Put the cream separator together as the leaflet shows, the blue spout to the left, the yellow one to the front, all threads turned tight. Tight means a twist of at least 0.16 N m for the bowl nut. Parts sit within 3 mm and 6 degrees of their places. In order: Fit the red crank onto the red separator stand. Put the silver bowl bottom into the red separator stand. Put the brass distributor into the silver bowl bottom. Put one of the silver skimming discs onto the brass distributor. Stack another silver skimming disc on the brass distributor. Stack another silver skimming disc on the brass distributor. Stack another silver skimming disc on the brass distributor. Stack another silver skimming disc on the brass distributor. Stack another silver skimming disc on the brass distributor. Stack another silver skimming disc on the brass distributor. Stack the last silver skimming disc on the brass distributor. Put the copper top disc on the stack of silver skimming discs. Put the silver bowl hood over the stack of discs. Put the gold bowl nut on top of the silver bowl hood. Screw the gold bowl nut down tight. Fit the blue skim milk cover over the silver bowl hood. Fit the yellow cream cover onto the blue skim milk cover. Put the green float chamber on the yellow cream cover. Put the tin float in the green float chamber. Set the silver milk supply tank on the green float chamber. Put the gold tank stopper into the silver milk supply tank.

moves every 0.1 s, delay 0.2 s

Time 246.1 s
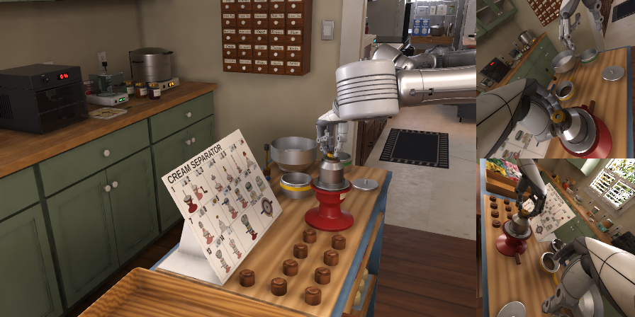C521 R593605602500600500404500474083t510501634i526600635m507601636r489543571e686565661 L564612546499600498530498405020t516467634i526430635m507432635r489454560e555545435

L502501498500534499500t500486496
L501501498500533499500t500485496e497479531
L501501498500535499500t500485496e492518523
L502501497499537499500t500485496e490541519
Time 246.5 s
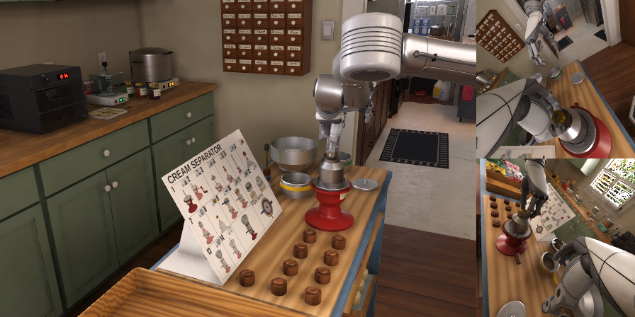C521 R594605602500600500404500474083t510501634i526600635m507601636r489543571e686565662 L564612546499600499475499403020t516468634i526431635m507433635r489454560e556527438

L502501497499540499500t500485495
L502501497499548499500t500485495
L502501498499557499500t500486495
L502501498499561499500t500486496e497517568
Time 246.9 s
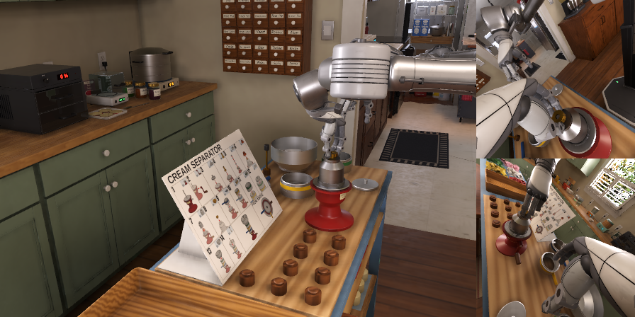C521 R593605602500600500404500474083t510501634i526600635m507601636r489543571e686565661 L564612546499600500428499431020t516467634i526430636m507432635r489454560e554538443

L502500497499556500500t500485496
L501500497499535500500t500485496
Lt500484496
L500500496498502501500t500484495
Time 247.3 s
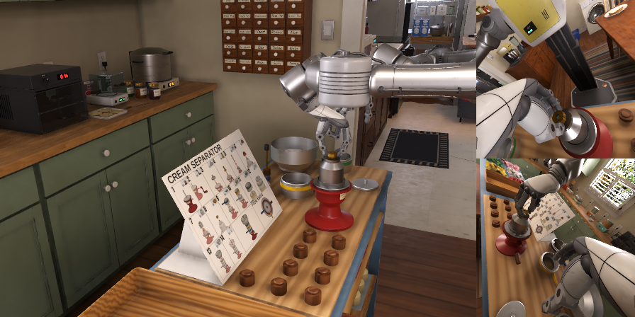C521 R594606602500600500404500474083t510501634i526600635m507601636r489543571e686565661 L565612547501600501400501504020t515469634i526431635m507433634r489454560e552546462

Lt500484495
Lt500483495i499508498
L501500498500500500500t500483495
Lt500483495
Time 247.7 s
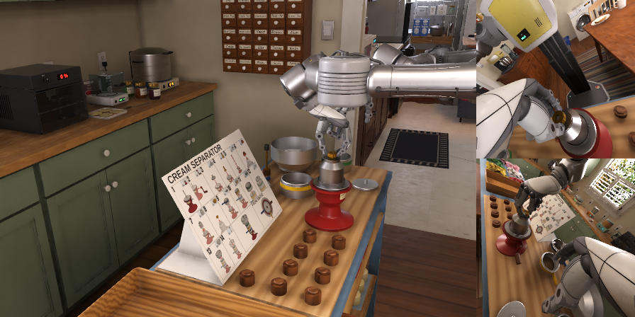C521 R594605602500600500404500474083t510501634i526600635m507601636r489543571e686565661 L565612547501600500400501509020t515469634i526432635m507433635r489454560e552546466

Lt500483495
Lt500483495
L501500498500500500500t500483495
Lt500483495
Lt500483495
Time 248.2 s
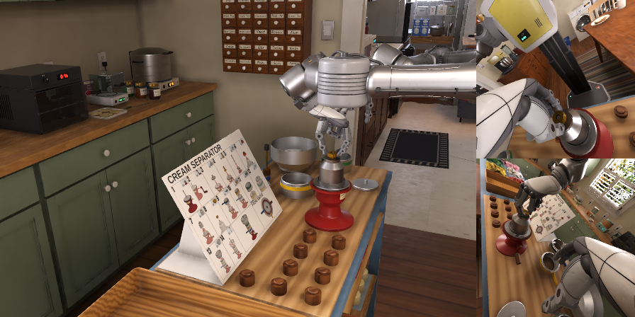C521 R594605602500600500404500474083t510501634i526600635m507601636r489543571e686565661 L565612547501600500400501509020t515469634i527432635m507434634r489454560e552547466

Lt500483495
Lt500485496i498507498m500503499
Lt500493498i499503499m500502499
Lt500501500i501500500m500499500
Li500499500
Li500499500m500499500
Lt500499500i500498500m500499500
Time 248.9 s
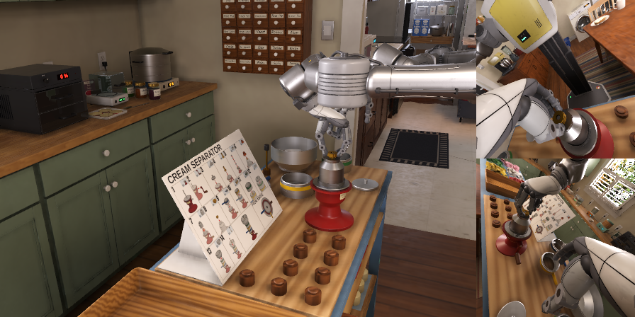C521 R594605602500600500404500474083t510501634i526600635m507601636r489543571e686565661 L565612547502600500400502510022t515470634i526431636m507433635r489454560e552547466

Lt500501500i500497500m500498500
Lt500502500i500497500m500496500
Lt500503499m500497500
Lt500501500i500498500m500497500r500500501
